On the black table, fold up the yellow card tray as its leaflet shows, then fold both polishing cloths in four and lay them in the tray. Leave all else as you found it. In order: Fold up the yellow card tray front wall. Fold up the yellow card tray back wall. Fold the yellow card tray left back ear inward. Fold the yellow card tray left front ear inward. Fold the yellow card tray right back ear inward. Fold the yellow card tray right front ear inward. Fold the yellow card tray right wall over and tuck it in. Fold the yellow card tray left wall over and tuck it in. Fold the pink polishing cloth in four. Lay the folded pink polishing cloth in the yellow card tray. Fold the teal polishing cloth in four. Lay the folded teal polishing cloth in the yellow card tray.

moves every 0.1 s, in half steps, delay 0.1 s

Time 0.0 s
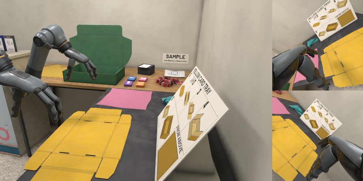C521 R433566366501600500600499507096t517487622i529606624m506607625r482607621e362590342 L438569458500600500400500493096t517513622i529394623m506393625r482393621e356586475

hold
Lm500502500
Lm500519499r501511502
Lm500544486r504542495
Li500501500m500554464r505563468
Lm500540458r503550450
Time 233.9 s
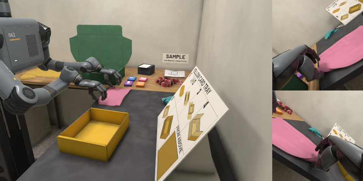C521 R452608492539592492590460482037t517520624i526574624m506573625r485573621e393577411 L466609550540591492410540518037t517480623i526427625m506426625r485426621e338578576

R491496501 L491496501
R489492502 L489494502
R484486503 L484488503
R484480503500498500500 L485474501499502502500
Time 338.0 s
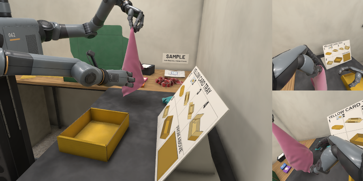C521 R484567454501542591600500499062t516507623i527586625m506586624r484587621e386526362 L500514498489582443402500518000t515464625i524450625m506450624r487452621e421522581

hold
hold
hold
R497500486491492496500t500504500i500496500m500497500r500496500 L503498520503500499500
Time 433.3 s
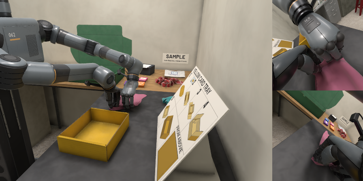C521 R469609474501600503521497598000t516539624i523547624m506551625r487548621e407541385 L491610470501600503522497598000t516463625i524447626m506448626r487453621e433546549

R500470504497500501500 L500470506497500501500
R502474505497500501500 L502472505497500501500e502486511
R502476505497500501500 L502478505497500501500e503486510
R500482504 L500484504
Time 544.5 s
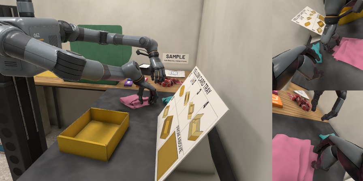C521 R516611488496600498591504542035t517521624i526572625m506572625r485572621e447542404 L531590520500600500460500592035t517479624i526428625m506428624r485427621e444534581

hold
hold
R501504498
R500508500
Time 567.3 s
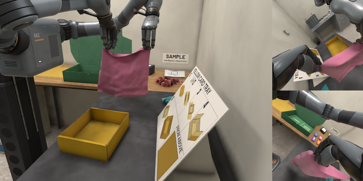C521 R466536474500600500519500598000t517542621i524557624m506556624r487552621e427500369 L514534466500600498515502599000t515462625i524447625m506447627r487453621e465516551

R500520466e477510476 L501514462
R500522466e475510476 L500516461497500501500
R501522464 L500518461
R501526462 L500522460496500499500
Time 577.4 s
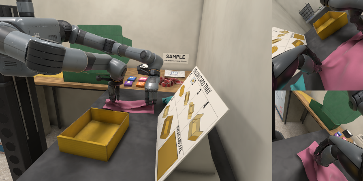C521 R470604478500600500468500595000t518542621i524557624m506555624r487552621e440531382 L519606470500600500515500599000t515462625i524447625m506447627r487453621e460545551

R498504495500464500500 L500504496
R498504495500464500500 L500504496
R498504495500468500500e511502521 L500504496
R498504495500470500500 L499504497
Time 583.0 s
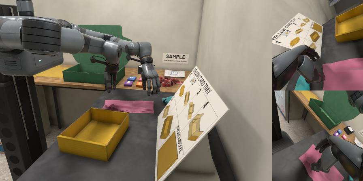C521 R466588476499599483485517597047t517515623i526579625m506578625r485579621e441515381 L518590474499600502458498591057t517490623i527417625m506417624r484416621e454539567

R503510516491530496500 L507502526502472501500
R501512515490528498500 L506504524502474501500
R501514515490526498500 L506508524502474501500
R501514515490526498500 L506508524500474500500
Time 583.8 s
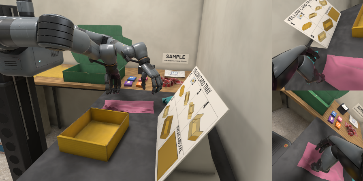C521 R466595482491595469524532591047t517515623i526579625m506578625r485579621e446516391 L521593484497600503427496568057t517490623i527417625m506417624r484416621e450541572

R502530507493518502500e509508521 L503510514500482500500
R500526506493516502500e509506522 L503508510500484500500e496502505
R500514504496510500500 L502504507
R499504502 L501500503
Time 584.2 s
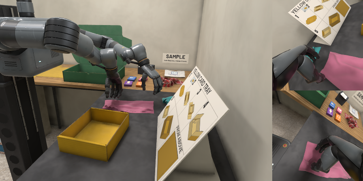C521 R466601483485593466535537586047t517515623i526579625m506578625r485579621e448517395 L521595487496600502419496559057t517490623i527417625m506417624r484416621e449541573

hold
hold
R497510497
R494520493500502500500
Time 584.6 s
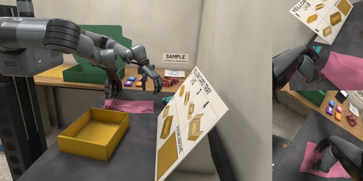C521 R466601483485593466536538585047t517515623i526579625m506578625r485579621e448518395 L521595487496600503419496559057t517490623i527417625m506417624r484416621e449541573

R492524493500504500500
R492522493500504500500
R494518493
R495512496500502500500
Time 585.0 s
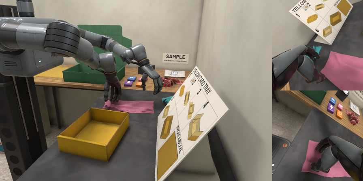C521 R465606482484593466538538585047t517515623i526579625m506578625r485579621e447521394 L521595487496600503419496559057t517490623i527417625m506417624r484416621e449541573

R497508497
R497506497
R496502494
R495500490
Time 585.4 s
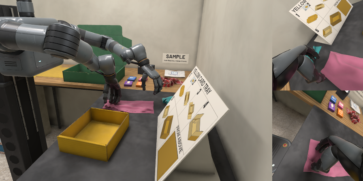C521 R464608481484593466538538584047t517515623i526579625m506578625r485579621e447521393 L521595487496600503419496559057t517490623i527417625m506417624r484416621e449541573

R494500487500502500500
R492500486
R492500486
R494500487
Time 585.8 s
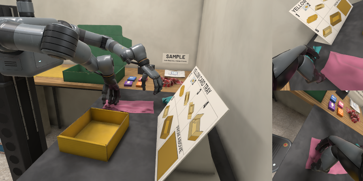C521 R463608478484593466539537584047t517515623i526579625m506578625r485579621e446521391 L521595487496600503419496559057t517490623i527417625m506417624r484416621e449541573

R493500489
R493500489500502500500
R494498487
R494498487
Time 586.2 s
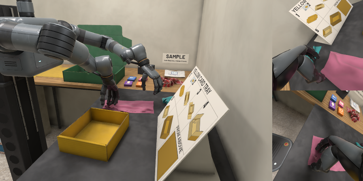C521 R461608476483593466540537584047t517515623i526579625m506578625r485579621e445521388 L521595487496600503419496559057t517490623i527417625m506417624r484416621e449541573

R496500492
hold
hold
R496500494500502500500
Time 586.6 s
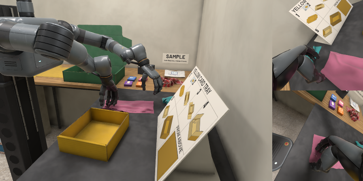C521 R461608474483593466540537584047t517515623i526579625m506578625r485579621e444521387 L521595487496600503419496559057t517490623i527417625m506417624r484416621e449541573

R492500488500504500500
R491500484
R493500485
R492500486
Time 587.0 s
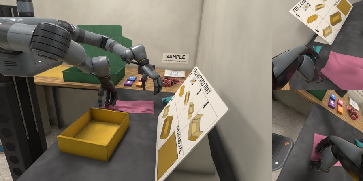C521 R459608471483593467542537583047t517515623i526579625m506578625r485579621e443521384 L521595487496600503419496559057t517490623i527417625m506417624r484416621e449541573

R492502488e496492492
R492502486
R493500485
R492498486
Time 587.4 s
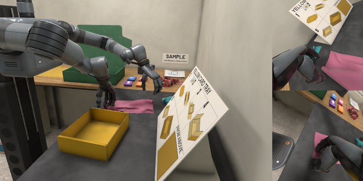C521 R458608469483593467542537583047t517515623i526579625m506578625r485579621e441519382 L521595487496600503419496559057t517490623i527417625m506417624r484416621e449542573

R492500486
R495500492
hold
hold
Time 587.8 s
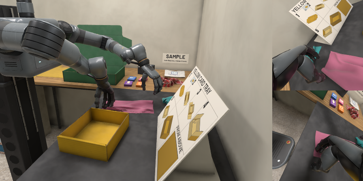C521 R457608467483593467542537583047t517515623i526579625m506578625r485579621e440519380 L521595487496600503419496559057t517490623i527417625m506417624r484416621e449542573

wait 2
R498498495
R493498489
R492498486
R492498486
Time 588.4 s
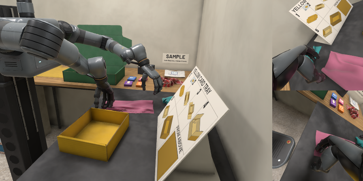C521 R456608465483593467542537583047t517515623i526579625m506578625r485579621e439519379 L521595487496600503419496559057t517490623i527417625m506417624r484416621e449542573

R492498486
R492498486500502500500
R492498486
R492498486500502500500
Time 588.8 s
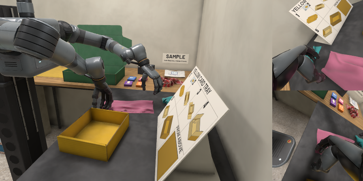C521 R454607462483593467542537583047t517515623i526579625m506578625r485579621e437518376 L521595487496600503419496559057t517490623i527417625m506417624r484416621e449542573

R494498487500504500500
R494498487
R492498486
R492496486500502500500
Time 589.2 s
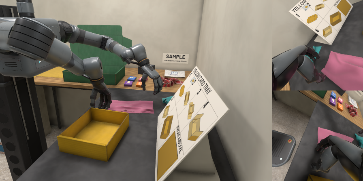C521 R453607459482593467544537582047t517515623i526579625m506578625r485579621e435518373 L521595487496600503419496559057t517490623i527417625m506417624r484416621e449542573

R495490492500506500500
R499482497503508499500
R501478498503508497500
R501476498503506497500
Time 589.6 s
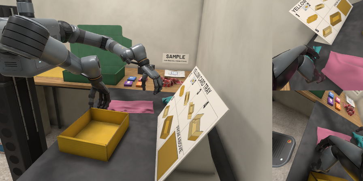C521 R452604458482594470548535580047t517515623i526579625m506578625r485579621e432516371 L521595487496600503419496559057t517490623i527417625m506417624r484416621e449542573

R501478498505506498500
R501480498505508498500
R499482497503508497500
R498484499503506499500
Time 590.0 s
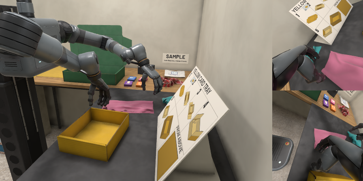C521 R452599458482595474553532579047t517515623i526579625m506578625r485579621e429515368 L521595487496600503419496559057t517490623i527417625m506417624r484416621e449542573

R500490500
hold
hold
hold
R510500508500508500500
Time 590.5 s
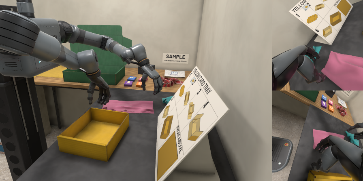C521 R452598458482595475554531578047t517515623i526579625m506578625r485579621e429514368 L521595487496600503419496559057t517490623i527417625m506417624r484416621e449542573

R521500519497516501500
R526502522497520503500e528498528
R528502523497520503500e527500530
R525502520497520503500
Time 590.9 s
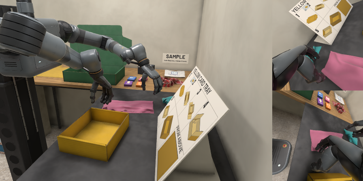C521 R456598462477594475562533571047t517515623i526579625m506578625r485579621e434514373 L521595487496600503419496559057t517490623i527417625m506417624r484416621e449541573

R521500519497520501500
R519500518497520501500
R517502517497520503500
R515504516497518501500
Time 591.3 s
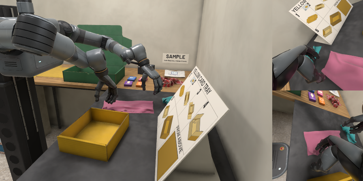C521 R461599466472593477571536560047t517515623i526579625m506578625r485579621e438516378 L521595487496600503419496559057t517490623i527417625m506417624r484416621e449542573

R514506514499518502500
R511518511499516502500
R507532509500514500500
R504538508501512498500
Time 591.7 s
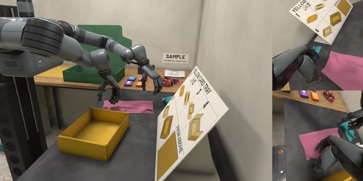C521 R463601469468592480578538550047t517515623i526579625m506578625r485579621e441520381 L521595487496600503419496559057t517490623i527417625m506417624r484416621e449542573

R502536505501510498500
R496524500
R489510494
R486500492500500500500
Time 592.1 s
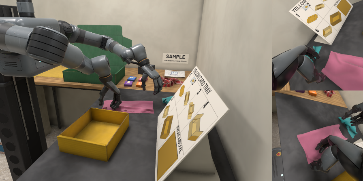C521 R463608469467593482581538546047t517515623i526579625m506578625r485579621e441523382 L521595487496600503419496559057t517490623i527417625m506417624r484416621e449542573

R484498492e496494494
R484500492e496494494
R486500492e495498492
R484502492e495500492
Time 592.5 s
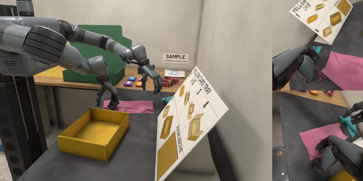C521 R460607468467593482581538546047t517515623i526579625m506578625r485579621e440523380 L521595487496600503419496559057t517490623i527417625m506417624r484416621e449541573

R484500492
R484500492
R484500492
R486500492
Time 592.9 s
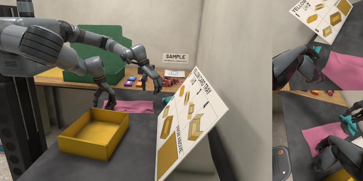C521 R457608466467593482581538546047t517515623i526579625m506578625r485579621e438523378 L521595487496600503419496559057t517490623i527417625m506417624r484416621e449542573

R486500492
R484500492
R484500492
R484502492
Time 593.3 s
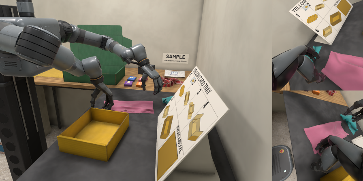C521 R453608464467593482581538546047t517515623i526579625m506578625r485579621e437523376 L521595487496600503419496559057t517490623i527417625m506417624r484416621e449542573

R486502492
R486500492
R485500494
R491500496
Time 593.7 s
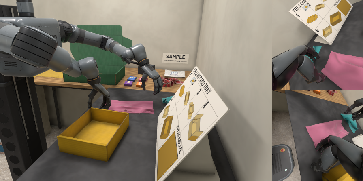C521 R450608463467593482581538546047t517515623i526579625m506578625r485579621e435523374 L521595487496600503419496559057t517490623i527417625m506417624r484416621e449542573

R496500499
hold
hold
R498482499501500498500 L500500496500494500500t500497500i500501500r500502500
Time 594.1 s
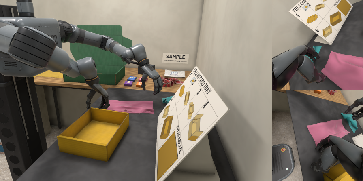C521 R449608462467593482581538546047t517515623i526579625m506578625r485579621e435523374 L521595487496600503419496559057t517490623i527417625m506417624r484416621e449542573

R494464498502500494500 L497500490500488500500t501492500i500503500m500501500
R497456497502500494500 L497502486500486500500t500497500i500501500m500500501r500502500
R502458494502502494500 L497502486500486500500t500495500i500503500m500502500
R514460492504502495500 L498504489500486500500t500502500i500501500m500502500
